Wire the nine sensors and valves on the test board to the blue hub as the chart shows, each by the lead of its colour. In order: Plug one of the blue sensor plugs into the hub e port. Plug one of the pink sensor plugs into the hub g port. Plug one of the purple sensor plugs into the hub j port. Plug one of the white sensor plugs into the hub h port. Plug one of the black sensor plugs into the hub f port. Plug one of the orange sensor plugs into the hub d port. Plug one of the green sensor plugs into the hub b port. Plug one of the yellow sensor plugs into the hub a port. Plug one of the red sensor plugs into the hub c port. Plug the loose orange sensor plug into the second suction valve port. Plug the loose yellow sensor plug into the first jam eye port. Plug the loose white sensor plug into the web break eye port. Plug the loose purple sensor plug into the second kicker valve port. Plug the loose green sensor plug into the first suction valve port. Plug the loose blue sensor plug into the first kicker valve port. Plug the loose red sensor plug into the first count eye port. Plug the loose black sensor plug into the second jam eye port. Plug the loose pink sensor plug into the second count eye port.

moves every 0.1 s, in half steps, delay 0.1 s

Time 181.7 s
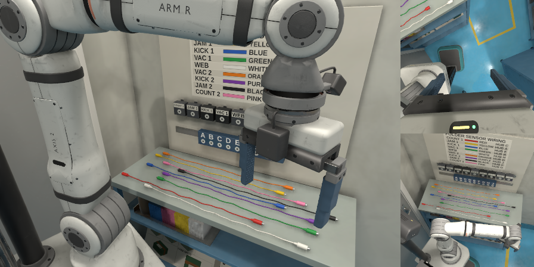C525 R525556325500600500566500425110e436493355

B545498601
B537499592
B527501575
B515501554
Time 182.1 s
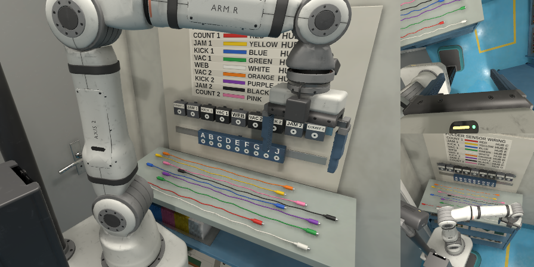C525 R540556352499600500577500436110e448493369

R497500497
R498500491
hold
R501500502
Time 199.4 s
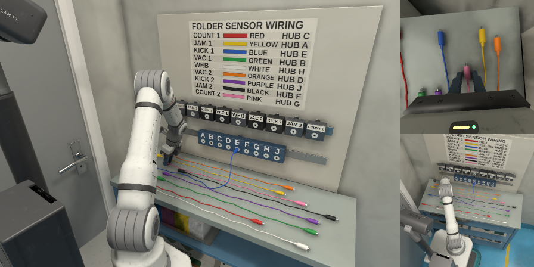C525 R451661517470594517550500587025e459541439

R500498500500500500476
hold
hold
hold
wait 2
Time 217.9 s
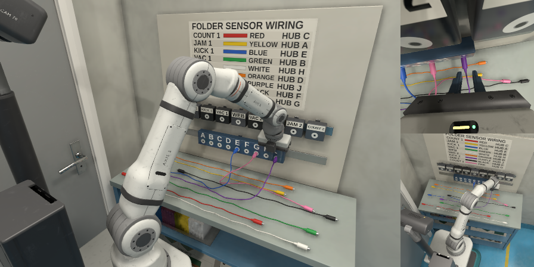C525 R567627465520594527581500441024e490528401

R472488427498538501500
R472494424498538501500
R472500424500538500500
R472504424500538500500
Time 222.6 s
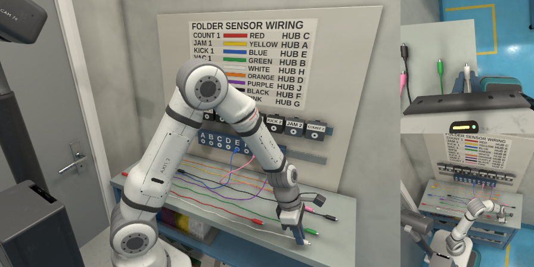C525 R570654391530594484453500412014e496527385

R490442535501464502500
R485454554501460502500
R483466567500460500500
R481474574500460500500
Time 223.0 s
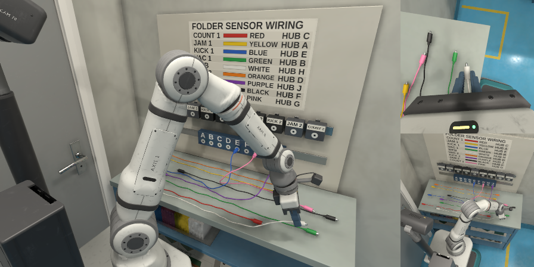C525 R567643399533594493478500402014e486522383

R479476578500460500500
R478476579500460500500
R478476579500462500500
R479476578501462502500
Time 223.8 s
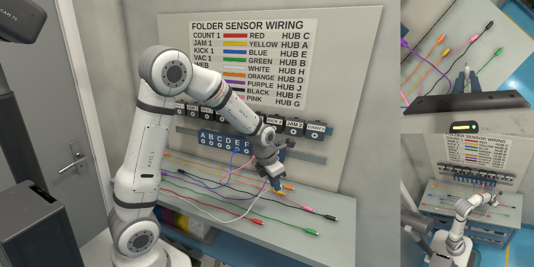C525 R558633431532594511533500406014e477520387

R476476577500460500500
R478476576501460502500
R478478576501460502500
R484482577503462500500
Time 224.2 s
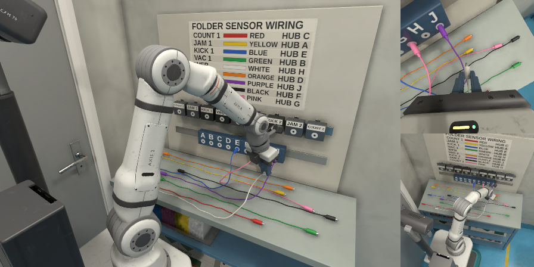C525 R554628447527594520559500419014e475520390

R491492576500462500500
R505508571500462500500
R517518567500462500500
R523524559502470499500
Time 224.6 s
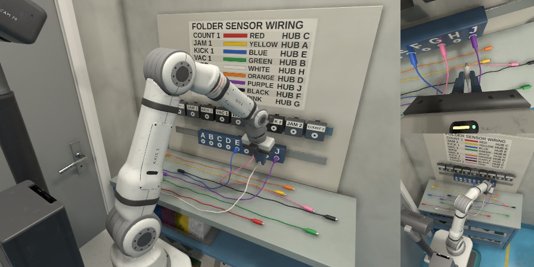C525 R553628463521594527579500438014e479522395

R523522549502480499500
R516516531500488500500
R510508518
R504504507
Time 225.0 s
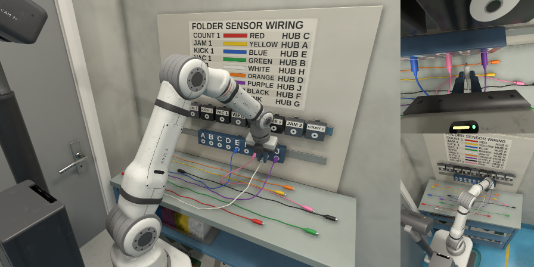C525 R557632471517594529586500450014e486527402

hold
hold
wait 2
R505500506
R510500512503500500500
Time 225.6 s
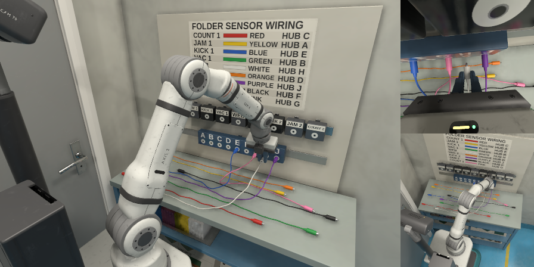C525 R557632472517594529586500450014e487527403

R511500517
R510500515
R509500516
R510500518
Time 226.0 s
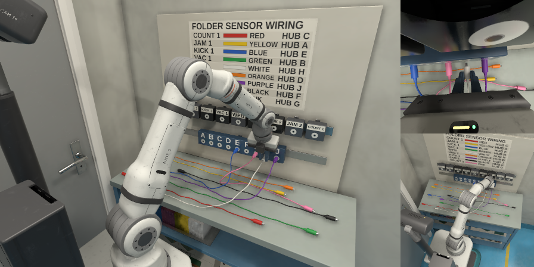C525 R559632475517594530586501450014e489529405

R510500515
R511500517
R511500519
R510500518
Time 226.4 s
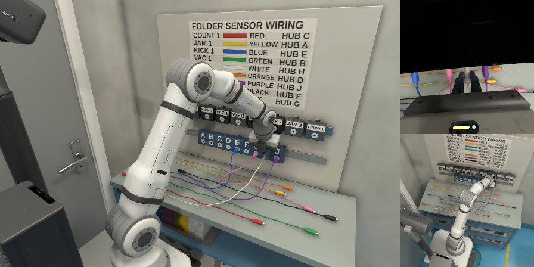C525 R560632477516594530586501450014e490530407

R510500515
hold
R506500510
R503500503
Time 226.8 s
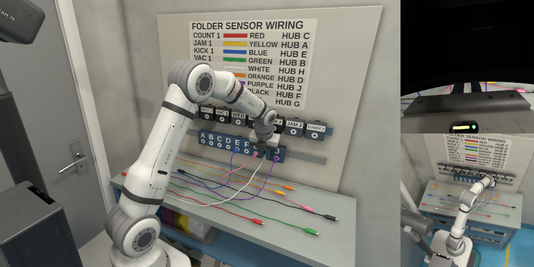C525 R560632477516595529586501450014e491531407

R500500500
R497500497
hold
hold
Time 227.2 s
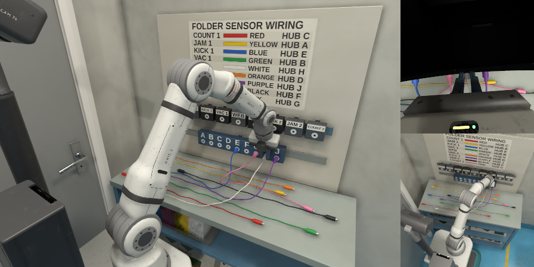C525 R560632477517594530586501450014e490530406

R497500497500500500511
hold
hold
hold
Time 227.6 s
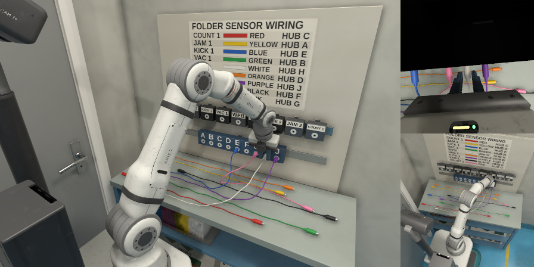C525 R560632477517594530586501450024e490530406

R499498498
R496490495500498500500
R488480489500494500500
R471468478500488500500
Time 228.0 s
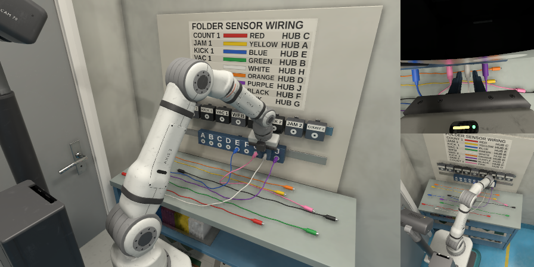C525 R560631476517594531587501450025e489529406

R450460466500480500500
R430466454500470500500
R415478449500464500500
R405494447500462500500
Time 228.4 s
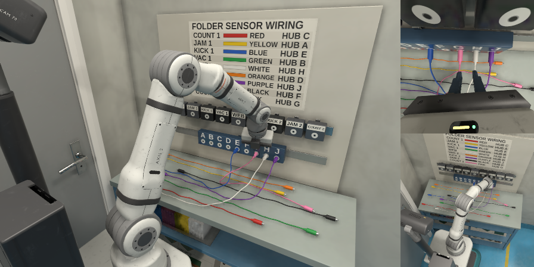C525 R551625470513594533593500462025e481523398

R399504449500462500500
R399512457498462501500
R395516468498462501500
R392520484498460501500
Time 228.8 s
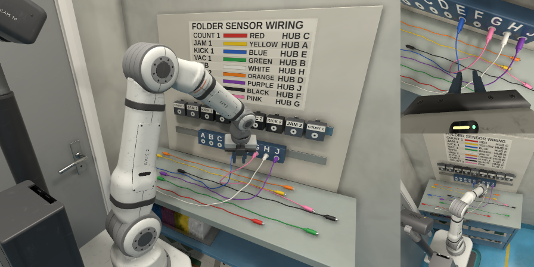C525 R528625459503594535600500492025e469518388

R391520498500460500500
R394522517500462500500
R397524530500462500500
R400526543500462500500
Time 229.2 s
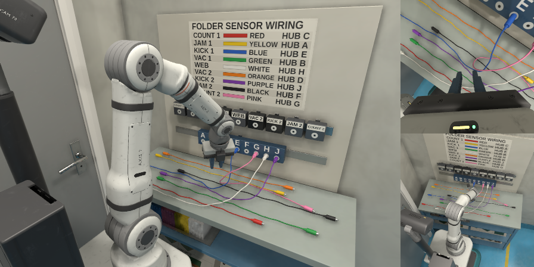C525 R505630459493594534598500520025e462516384

R402526548498462501500
R403524553500460503500
R405524554501460502500
R407526555501462502500
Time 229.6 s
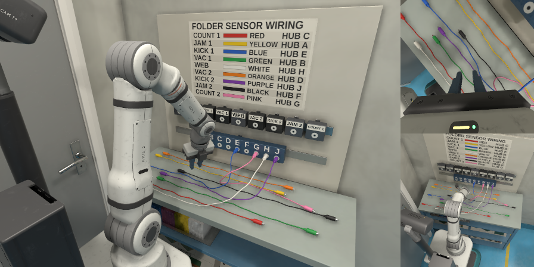C525 R485635469484594530589500546025e460517390

R411528559500462500500
R429532568500462500500
R451538575501462502500
R480542579501464502500
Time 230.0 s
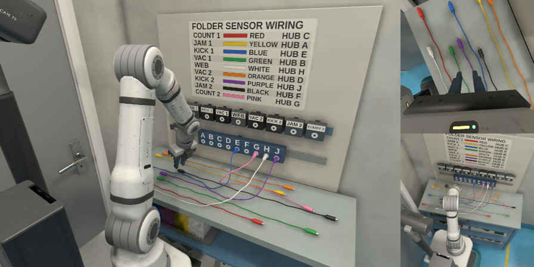C525 R468641481477594525573500569025e460520401

R504542576501468502500
R516536562500474500500
R519528547502480499500
R514516532503486500500
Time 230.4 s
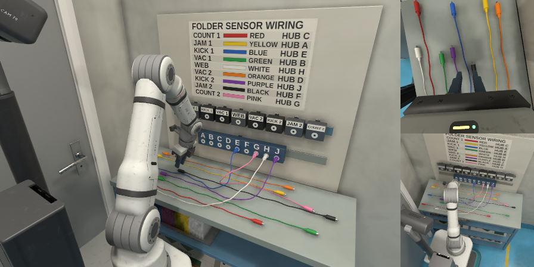C525 R469650495471594519556501583025e465528419

R510508518501492502500
hold
hold
R500500500
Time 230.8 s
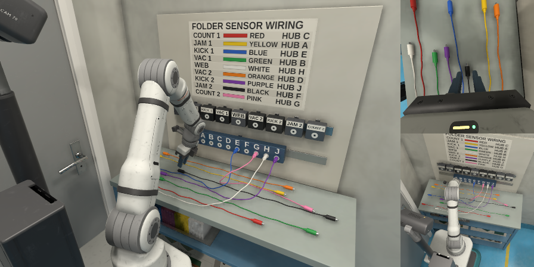C525 R470651499470594518551500586025e467531424

hold
hold
hold
R500508500
R498518501
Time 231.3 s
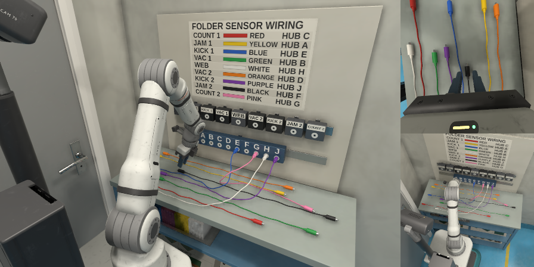C525 R470651499470594518552500586025e467531424

R498532501
R498540501
R498538501499498498500
R498526501
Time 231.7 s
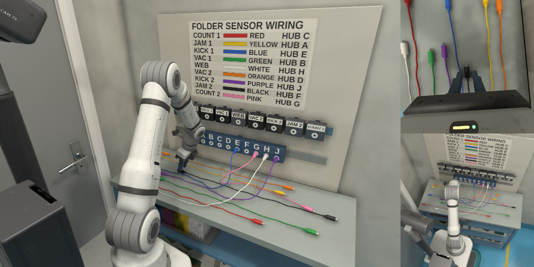C525 R470657499470594518552500586025e468534428

R500512500
hold
R500502500
R500502500502500499476
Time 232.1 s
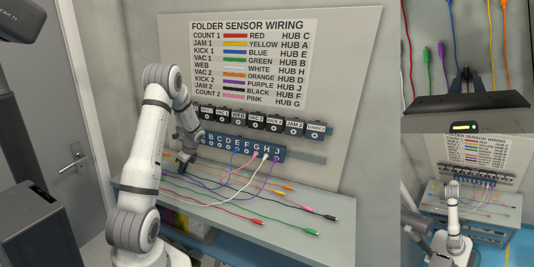C525 R470661499470594517551500586025e469535430

hold
hold
R500502500500500500500
hold
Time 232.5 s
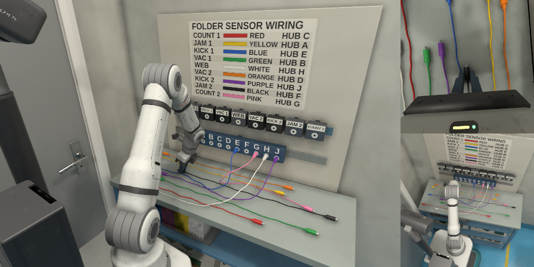C525 R470661499471594518551500586015e469535430

hold
R501492502500502500500
R503480500500504500500
R509460498500512500500
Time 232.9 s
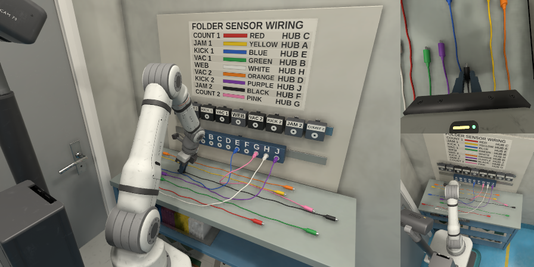C525 R470660499471594518551500586013e469535430

R513444494500522500500
R522434492500530500500
R531434490500536500500
R541438489500538500500
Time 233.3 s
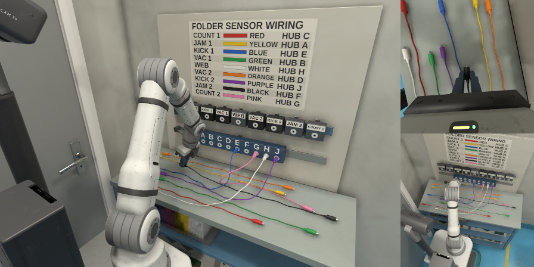C525 R472652499473594521561500580013e467530422

R544442487500538500500
R548448486500538500500
R553452482500538500500
R557456481498538501500
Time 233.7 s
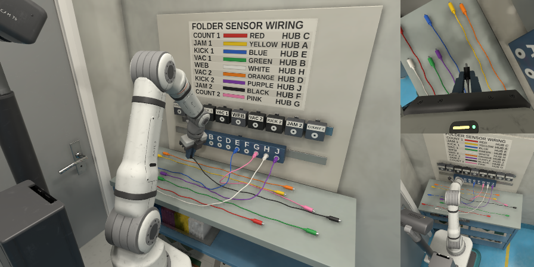C525 R482638496480594528582500558013e466524412

R559458479498538501500
R561462480500540500500
R563466478499540498500
R566468479499538498500
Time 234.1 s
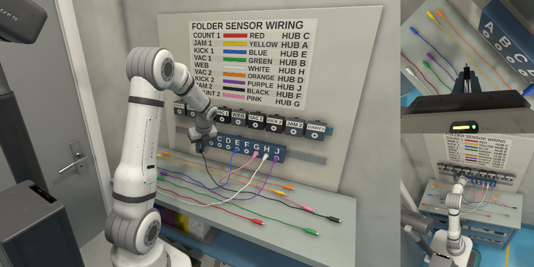C525 R494629492488594533595501533013e466521404

R566472479500538500500
R567476477500538500500
R569480476500538500500
R570488475500538500500
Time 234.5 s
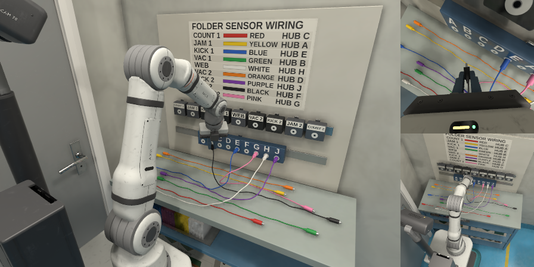C525 R508623487498594534600500505013e467520399

R572494476499540498500
R573500478499540498500
R571508482500538500500
R568520487500538500500
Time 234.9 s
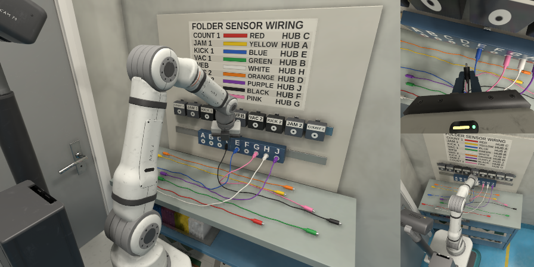C525 R522622483508594533597500477013e470520398

R560528497500536500500
R548536504499528498500
R536538509499520498500
R521530509500512500500
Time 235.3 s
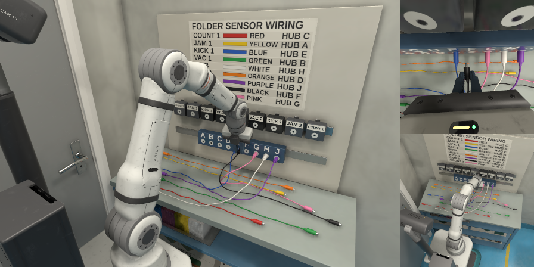C525 R534626481514594531590501456013e475523402

R509518508
R503506503
hold
R500500500
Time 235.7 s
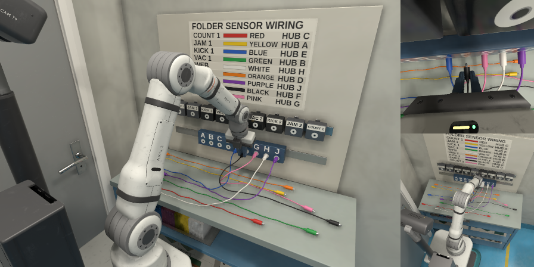C525 R538632483517594530586500450013e478525406

hold
hold
R504502505
R509502511
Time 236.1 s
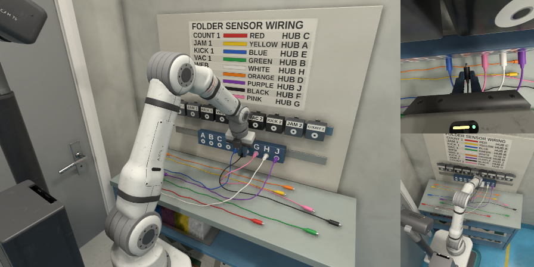C525 R538632483517594530586500450013e478525406

R512502514
R510500515
R509500516499500498500
R510500518
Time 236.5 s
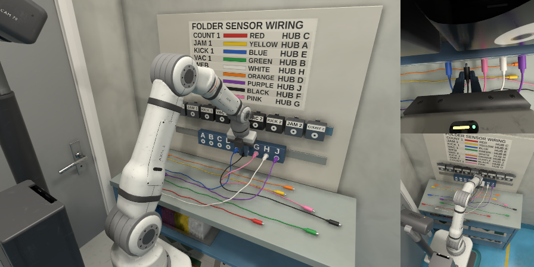C525 R540632486517594530586500450013e480526408

R510500515
R510500515
R510500518
R510500515
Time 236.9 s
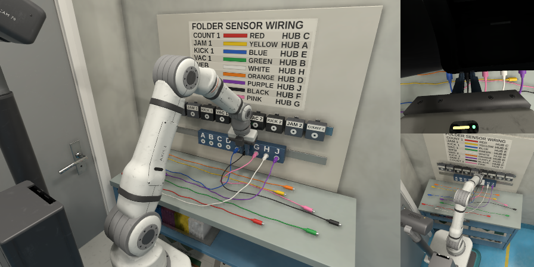C525 R541632488517594528587500450013e481528410

R509500514
R507500512
R504498507
R501498502
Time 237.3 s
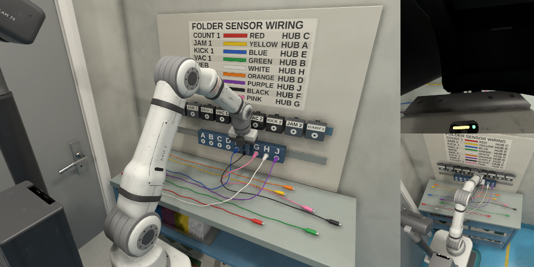C525 R542632489516595527586500450013e482528411

R497498497
R496498493
hold
hold
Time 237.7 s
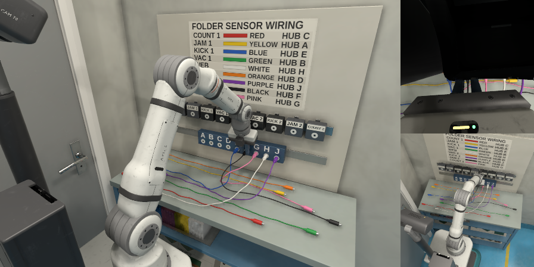C525 R541632489518594529586499450013e481527410

R496498493498500501511
hold
hold
hold
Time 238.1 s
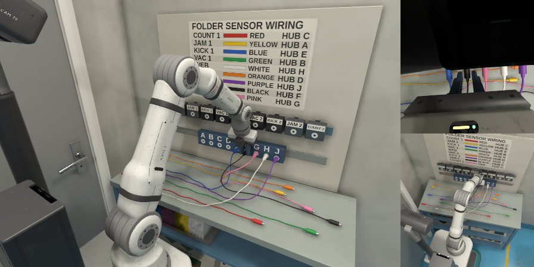C525 R541632488517594529586500450024e481527409

R498498501
R493490498500498500500
R485480494500496500500
R463466490499488498500
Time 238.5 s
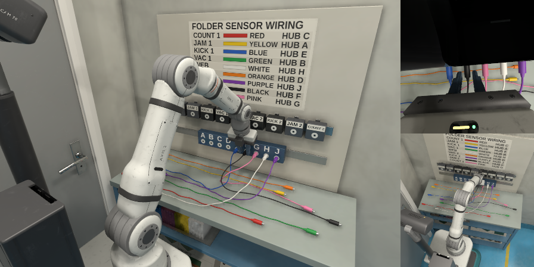C525 R541631488517594529587500450024e480527409

R440458485499480498500
R415462483500474497500
R402472483499468496500
R392482487497464497500
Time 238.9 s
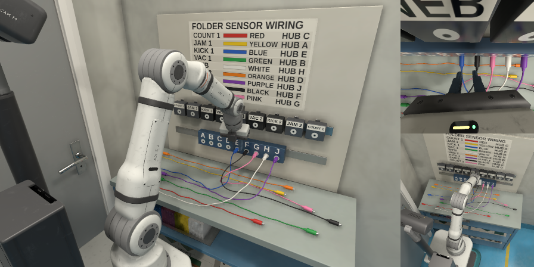C525 R529624485515594531592498461024e472522402

R388490488497464497500
R386498489499464496500
R387502493499464496500
R389506499500464497500
